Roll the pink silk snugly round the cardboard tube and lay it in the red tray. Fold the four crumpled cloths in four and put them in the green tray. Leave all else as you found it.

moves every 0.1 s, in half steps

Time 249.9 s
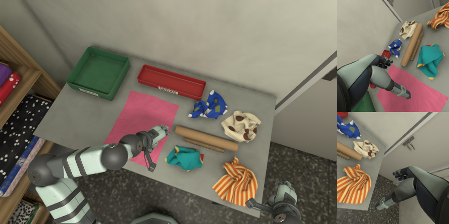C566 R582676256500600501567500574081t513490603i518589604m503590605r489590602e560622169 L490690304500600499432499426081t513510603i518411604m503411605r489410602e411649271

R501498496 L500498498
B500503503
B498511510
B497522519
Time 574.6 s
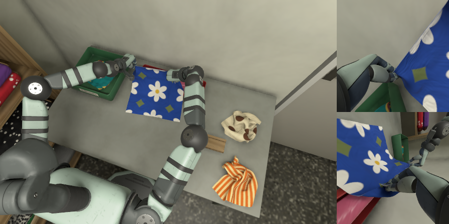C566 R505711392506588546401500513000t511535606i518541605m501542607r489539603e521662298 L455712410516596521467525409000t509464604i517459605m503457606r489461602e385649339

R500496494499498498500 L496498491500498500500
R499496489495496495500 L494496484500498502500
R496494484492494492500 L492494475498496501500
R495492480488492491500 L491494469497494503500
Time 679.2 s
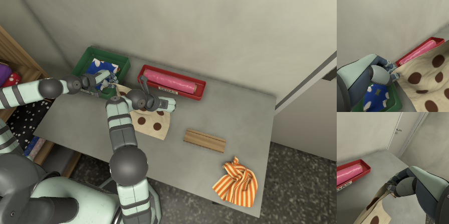C566 R500688347506591540599500485000t512537603i517546605m503545604r489542602e477621269 L441688369537593501466515407000t513465603i518453605m503452604r490457602e351635317

R518534542511498499500 L516532541
R518532542511496497500 L516532541502500499500
R518532542509498498500 L516532541502500499500
R518532544506498500500 L516532543
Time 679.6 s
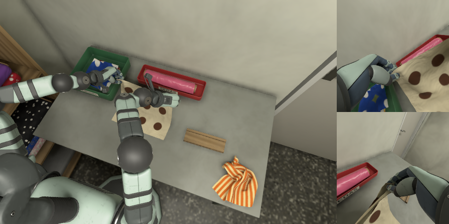C566 R503696357506589546599500486000t512537603i517546605m503545604r489542602e479627277 L444696379538593503466517407000t513465603i518453605m503452604r490457602e356639322

R518532544506498500500 L518532544502500499500
R518532544507498498500 L518534544504498499500
R518532544504498499500 L516532541
R518532544504496499500 L516530543502500499500
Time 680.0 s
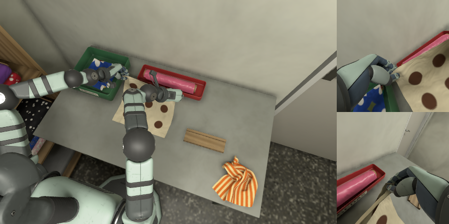C566 R507702366506587549599500487000t512537603i517546605m503545604r489542602e479634285 L448703388538592505467518407000t513465603i518453605m503452604r490457602e363644328

R516532541506496500500 L518532544
R517530539 L517530539502500499500
R514526535504498499500 L514526533
R510518525 L510518525
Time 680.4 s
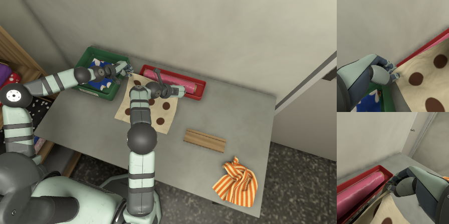C566 R510709376506585552599500489000t512537603i517546605m503545604r489542602e480642292 L451710397539592506467520408000t513465603i518453605m503452604r490457602e369650332

R507510514 L507510514502500499500
R505504505502500500500 L503504505
hold
hold
hold
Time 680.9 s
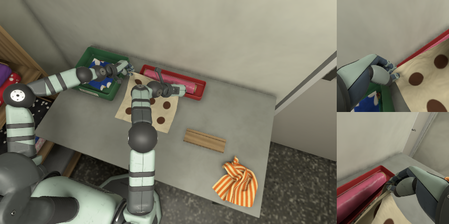C566 R511711378506585553599500490000t512537603i517546605m503545604r489542602e480645294 L452711400539592507467521408000t513465603i518453605m503452604r490457602e370652333

hold
hold
R501498496
hold
hold
R501498496
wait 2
R499496487498502500500 L497496489500502502500
R496496476496506499500 L493496478499504504500
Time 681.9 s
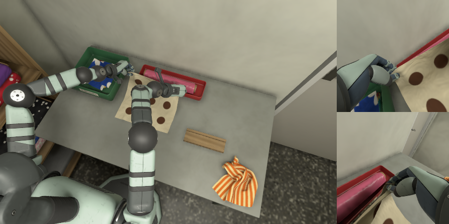C566 R511711377506585552599500489000t512537603i517546605m503545604r489542602e480644293 L452711399539592506466520408000t513465603i518453605m503452604r490457602e370651333

R488494466494510500500 L491494465499508506500
R486496457491514502500 L490494458499510506500
R487500455491514502500 L489500456498512508500
R486504457491514504500 L489504456500512508500
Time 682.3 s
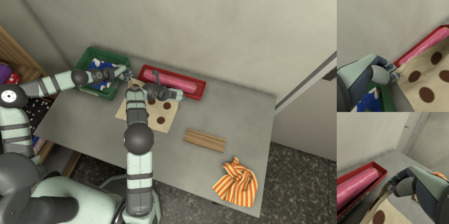C566 R508710369510588546598500480000t512537603i517546605m503545604r489542602e478642292 L449711391535594502459518411000t513465603i518453605m503452604r490457602e366648331

R488508460489516503500 L488508458500510508500
R487510462489516503500 L488512460500510508500
R485514461488516505500 L488514460502510507500
R488514460488516505500 L488512460502512507500
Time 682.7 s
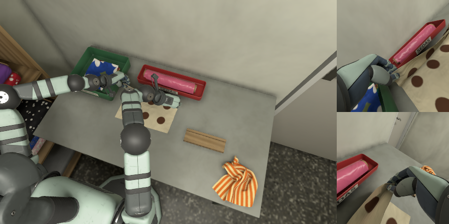C566 R505713361512592537595500468000t512537603i517546605m503545604r489542602e475642292 L446714382530596501451516414000t513465603i518453605m503452604r490457602e362646329

R489512464489514503500 L489512464500510506500
R490510468491512502500 L491510469500508506500
R492508475493510502500 L494508476500508506500
R496506483495508503500 L497506481
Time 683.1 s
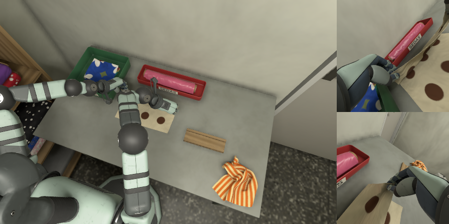C566 R503715354513594530592500460000t512537603i517546605m503545604r489542602e474643292 L444716376525597500445514418000t513465603i518453605m503452604r490457602e360645327

R499502489 L499502489
R501500494498500500500
hold
hold
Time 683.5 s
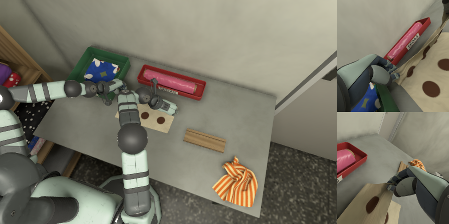C566 R503716353513595528591499458000t512537603i517546605m503545604r489542602e473643293 L444717374525597499444514418000t513465603i518453605m503452604r490457602e359645327

hold
hold
L503498497
hold
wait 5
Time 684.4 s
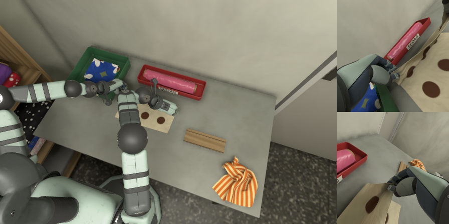C566 R503716353513595528591499458000t512537603i517546605m503545604r489542602e473643293 L444717374525597499444514418000t513465603i518453605m503452604r490457602e359645327

R498504491501502502500 L498502491502500500500
R495510486503506505500 L495508486504500501500
R492514482502508509500 L491514479506498501500
R489520477501508511500e507494496 L490520475508496502500
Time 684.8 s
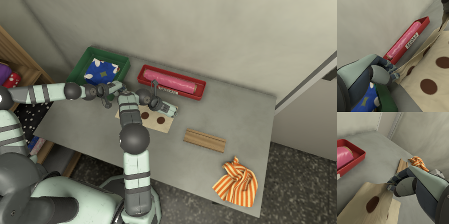C566 R501718351511595528589503455000t512537603i517546605m503545604r489542602e475642292 L443719372524597502444515418000t513465603i518453605m503452604r490457602e358645327

R490522475503510511500e510492494 L489522472508494502500
R490522475504512509500 L489522472508496502500e495510505
R490522475503510511500 L490522473508496500500
R490524475503510511500 L490522473506496500500
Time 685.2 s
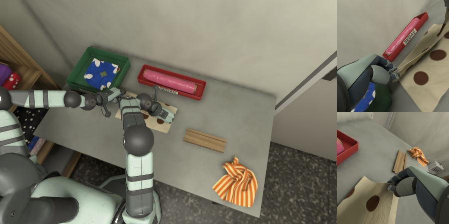C566 R499723346506595530585511448000t512537603i517546605m503545604r489542602e479641291 L440724367523597509447520418000t513465603i518453605m503452604r490457602e357646327

R490524475504510509500 L489522472506496501500
R490524475504510509500 L489522472506496501500
R492524475506510510500 L490524473506496501500
R490524473506510510500 L490524475505496503500
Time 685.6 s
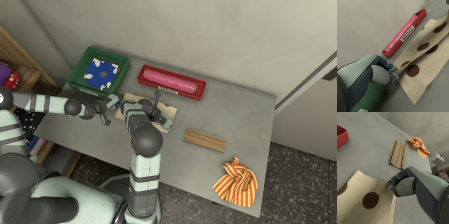C566 R496729341501594533580519443000t512537603i517546605m503545604r489542602e485640290 L437729361522597514450523417000t513465603i518453605m503452604r490457602e358647328

R492522475504508509500 L489520477505496503500
R493520478502508507500 L491516477506496501500
R494514482503506505500i500491496 L494514482
R495508488503504505500 L497510489502500500500
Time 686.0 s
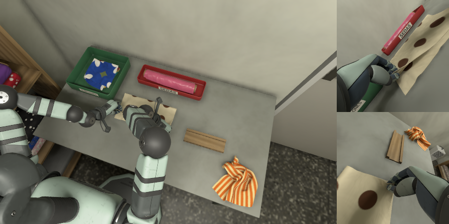C566 R495733337498594535575524439000t512537603i517546605m503545604r489542602e490641289 L435733357520596518451525417000t513465603i518453605m503452604r490457602e361647329

hold
R501500496 L499500496
hold
L500498498
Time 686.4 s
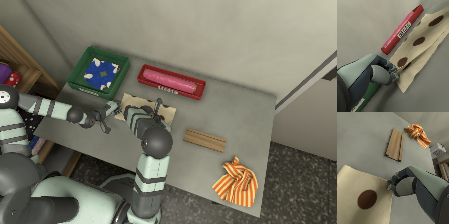C566 R494734336497593536574526438000t513537602i518545605m503545604r489542602e492641289 L435734357520596518451526417000t513465603i518453605m503452604r490457602e361648329

hold
hold
R499500496 L500498494
R500500494 L497498489
R500500492 L497498487
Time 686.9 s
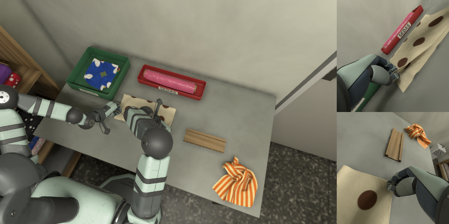C566 R494734335497593536574526438000t513537602i518545605m503545604r489542602e492641289 L434734355520596518451526417000t513465603i518453605m503452604r490457602e361647329

L499498487
R499498496 L500498492
L499500496
hold
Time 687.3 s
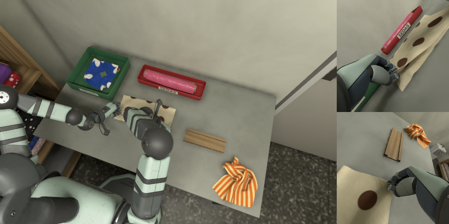C566 R494734335497593536574526438000t513537602i518545605m503545604r489542602e492641289 L434734354520596518451526417000t513465603i518453605m503452604r490457602e361647329

hold
R501500496 Lt501489496i499508497m501502499
Rt501507497i499494498m500499500r500501500 L501498496t501492497i499507497
Rt501499500i499499499m500502501r500505500 Lt501493498i499506498m500501500
R502498499t500492502i499504501m500504502r500507500 L502496499t500496499i500504498m500501500r500498500
R503498497t500491502m500505501r500507500 Lt500502501i500500499m500499501r500495500
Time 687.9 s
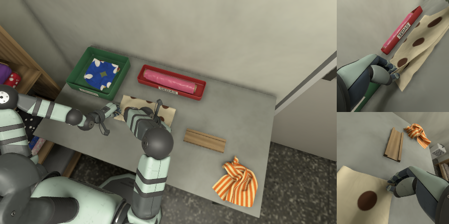C566 R494734335497593536574526438002t512533604i518548605m503548605r489547602e492641289 L434734354520596518451526417000t513465603i518453605m503452605r490456602e361647329

Rt500492502i500504501 L500498498t500506501i500498500r500494500
Rt500497501i500502500 Lt500507501i500497500m500498500r500495500
R500498498t500498500i500502499m500502500r500503500 Lt500507501i500496501m500497500r500495500
L500498498
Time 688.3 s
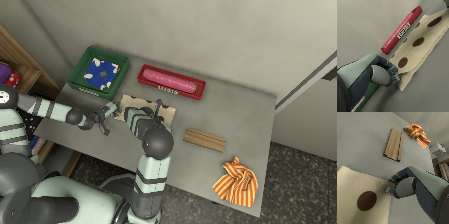C566 R494734335497593536574526438010t512528605i518551605m503551605r489551602e492641288 L434734354520596518451526417010t513472604i518449605m504449605r490449602e361647329

Ri500501500 Lt500502500
Rt500498500i500502500m500501500r500501500 Lt500501500i500498500m500499500r500498500
R501498496t500498500i500502500m500502500r500502500 Lt500502500i500498500m500498500r500498500
Ri500502500
Li500499500
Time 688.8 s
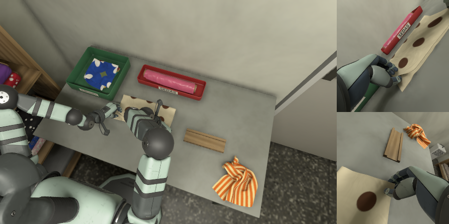C566 R494734334497593536574526438015t512526604i518553605m503553605r489554602e492640288 L434734354520596518451526417015t513475604i518447605m504447605r490446602e361647329

L501498496
hold
hold
R503492497498498500500t500499500i500501500m500501500r500501500 L499492496500500502500t500501500i500499500m500499500r500499500
R505484495494494499500t500498500i500502500m500502500r500502500 L498486493499500504500t500502500i500498500m500498500r500498500
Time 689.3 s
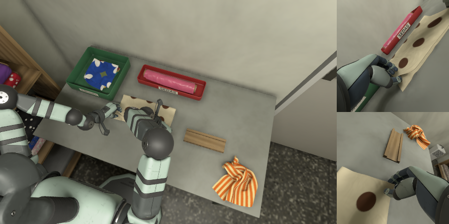C566 R495733334497594535575525439016t512525604i518554605m503554605r489554602e492640288 L434733354519597518451525417017t513475604i518446605m503446605r490446602e362646328

R508476494490490499500 L496478491499502506500
R508472492488486499500 L497476489496504509500
R508474494490480498500t501498500i500502500m500502500r500502500 L498476491496504509500t500502500i500498500m500498500r500498500
R508476494493476496500 L500478494496506507500
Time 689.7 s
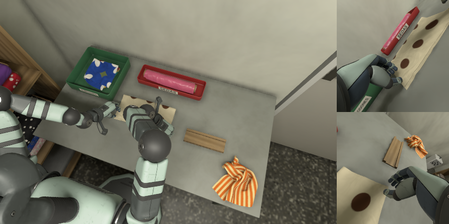C566 R496727333495596527583519447021t512523604i518556605m503556605r489557602e490637286 L433728352514598514447520417021t512477604i518444605m503444605r490443602e362641325

R508478494493476496500t500498500i500502500m500502500r500502500 L501480494496506507500t500502500i500498500m500498500r500498500
R507478496493476496500t500498500 L503482495496506507500
R507480496493474494500t500498500i500502500m500502500r500502500 L505482495496506507500t500502500i500498500m500498500r500498500
R508480494493474494500t500498500 L503482495497506505500m500499500
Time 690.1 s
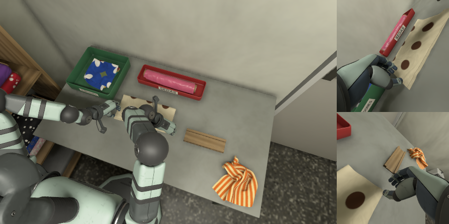C566 R498723332494598521591514461024t513521604i518558605m503558605r489558602e488633283 L434725351510599511443515419024t512479604i518442605m503442605r490442602e361638322

R506478493493476496500t500498500i500502500m500502500r500502500 L503482497497508505500t500502500i500498500m500498500r500498500
R507478496493476496500 L505482497497508505500m500499500
R509480496495474497500 L505484497499506506500t500502500i500498500m500498500r500498500
R509480498495474497500t500498500i500501500m500501500r500501500 L506486500499506504500i500499500r500499500
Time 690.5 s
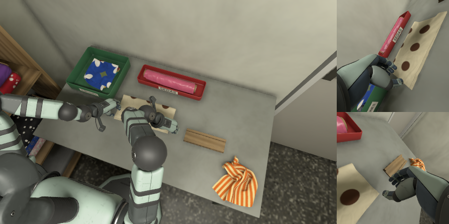C566 R500718331494599514598509481028t512519604i518560605m503560605r489560602e488629279 L434721351506599508438510423029t512481604i518440605m503440605r490439602e360636320

R509480496495476497500 L508486500500508502500t500502500i500499500m500498500r500499500
R509480496495476495500i500501500m500501500r500501500 L506486500498508500500i500499500r500499500
R509478498495474495500 L506486500498506501500t500502500i500498500r500498500e491506504
R507478498495474497500t500499500i500501500m500501500r500501500 L506486500500506502500m500499500e495504503
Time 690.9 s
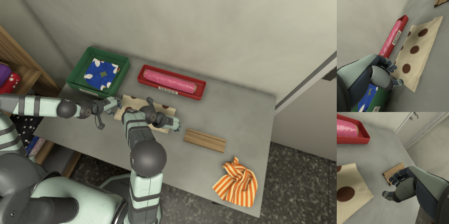C566 R501714331495600509600505501030t512518604i518561605m503561605r489561602e487626275 L436718351505600506433508426032t512483604i518438606m503438605r489438602e358636320

R509480498495476497500 L506488500500508502500t501502500m500499500
R511480497495476495500t500499500i500501500m500501500r500501500 L506486500500508502500i500499500m500499500r500499500
R509480496495474495500 L506486500498506501500t500502500i500499500m500498500r500499500
R507480498495474497500t500499500i500501500m500501500 L506486500498506501500i500499500r500499500
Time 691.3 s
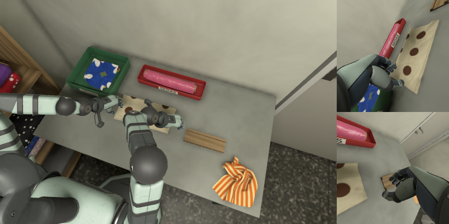C566 R504710331497600504598502520032t512517604i518562605m503562605r489562602e488623270 L437716352504600505429506430035t513485604i518437606m503437605r489436602e358636320

R507480498495478497500 L506488500500506500500i500499500r500499500
R507484498495480497500 L506488500500506500500t500501500i500499500m500499500r500499500
R507488498497484497500 L504492499498504501500i500499500r500499500
R505490497499490498500 L502494499500504502500
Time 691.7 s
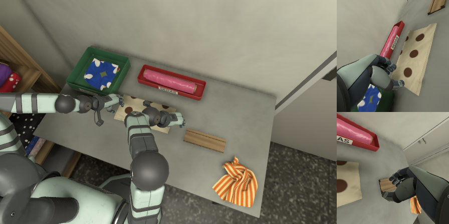C566 R505707330500600500594500533033t512517604i518562605m503562605r489562602e489621267 L438714352504600504426505433037t512485604i518436606m503435605r489435602e357636319

hold
hold
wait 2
L508502500500506500500t500501500i500499500r500499500
L516504502500514500500t500502500m500499500r500498500
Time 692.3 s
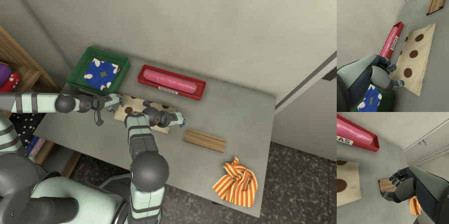C566 R505706330500600500594500534033t512517604i518562605m503562605r489562602e489621266 L439714352504600504425506434038t512486604i518436606m503435605r489435602e358636320

L524508504500522500500i500499500
L532510504500528500500i500499500m500499500
L534510505500530502500t500501500i500498500m500499500r500499500
L534510505500532502500t500501500m500498500
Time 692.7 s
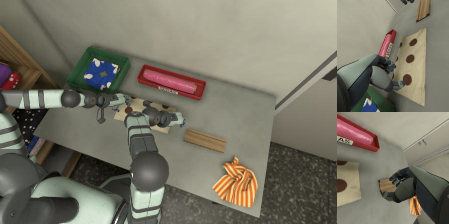C566 R505706331500600500594500534033t512517604i518562605m503562605r489562602e489621266 L445716354504600503413505451041t512487604i518434606m503434605r489433602e361639323

L534510505500532500500t500502500r500499500
L534510505498530500500i500499500r500499500
L534510505498530501500i500499500m500499500r500498500
L534512505500532502500t500501500i500499500m500499500
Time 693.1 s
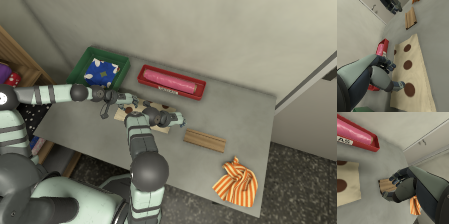C566 R505706331500600500594500534033t512517604i518562605m503562605r489562602e489621266 L452718355504600501405504470044t512489604i518433606m503433605r489432602e367643327

L532516504500532500500t500501500i500498500m500498500
L530518504500530500500r500499500
L530520504502530500500t500502500r500499500
L529524501501532502500i500499500m500499500r500499500
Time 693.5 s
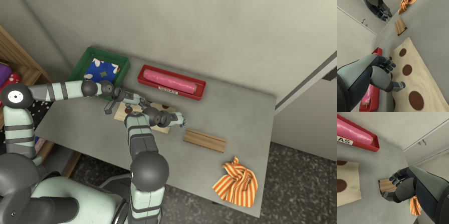C566 R505706331500600500594500534033t512517604i518562605m503562605r489562602e489621266 L460723356503600500400503497047t512490604i518431606m503431605r489431602e374647331

L529526501500532502500r500499500
L528524503500530502500i500499500m500499500r500499500
L524522502501526502500
L522520502502524500500
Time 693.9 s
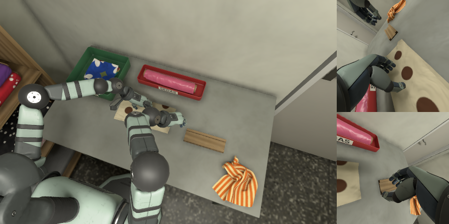C566 R505706331500600500594500534033t512517604i518562605m503562605r489562602e489621266 L466728357501600499402501520049t512491604i518430606m503430605r489430602e384652333

L516514500500518500500
L511508499500512500500
L505504497500506500500
hold
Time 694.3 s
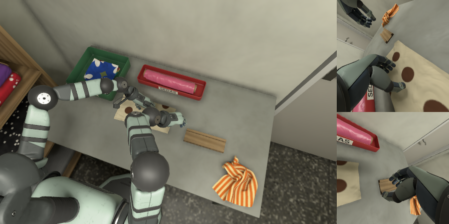C566 R505706331500600500594500534033t512517604i518562605m503562605r489562602e489621266 L469731357501600499405501530049t512491604i518430606m503430605r489430602e389655334

hold
hold
hold
L498498500
hold
L498500500
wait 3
L499500498
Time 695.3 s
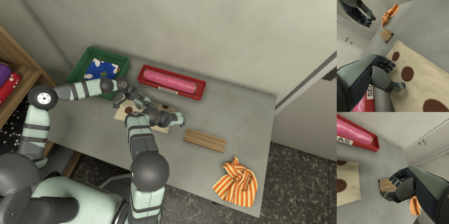C566 R505706331500600500594500534033t512517604i518562605m503562605r489562602e489621266 L469731358501600499405501530049t512491604i518430606m503430605r489430602e389655334

L499504496
L501508494
L501510494502502500500
L501510494
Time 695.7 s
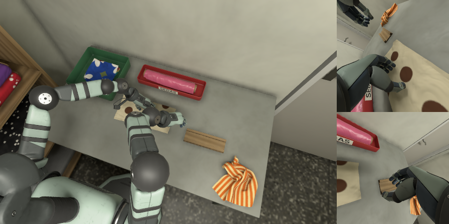C566 R505706331500600500594500534033t512517604i518562605m503562605r489562602e489621266 L469733357501600500405501531049t512491604i518430606m503430605r489430602e389656334

L501510494
L501510496
L501510496
L499510498
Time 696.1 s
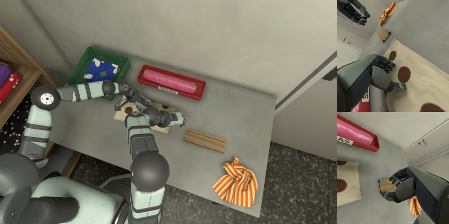C566 R505706331500600500594500534033t512517604i518562605m503562605r489562602e489621266 L469736356501600500405501531049t512491604i518430606m503430605r489430602e390657334

L499510498
L500508498
hold
L499500498
hold
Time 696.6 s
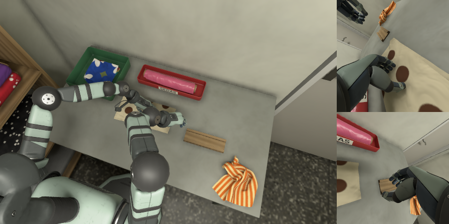C566 R505706330500600500594500534033t512517604i518562605m503562605r489562602e489621266 L469737356501600500405501531049t512491604i518430606m503430605r489430602e390658334

Lt501501500
hold
L500502498
L500506498
L499508498
hold
Lm500499500
hold
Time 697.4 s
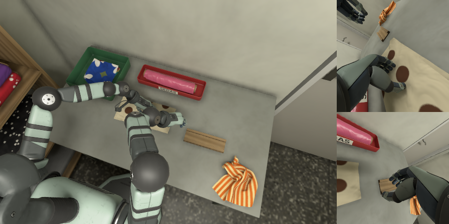C566 R505706330500600500594500534033t512517604i518562605m503562605r489562602e489621266 L470737356501600500405501531049t513492604i518430605m503430605r489430602e391658335

Li499499500
hold
Lt500500501
Li500499500
Lt500498500i501500500r500502500
Lt500493500i500503500m500502500r500506500
Lt501488499i500506500m500503500
Lt501484498i500508499m500504499
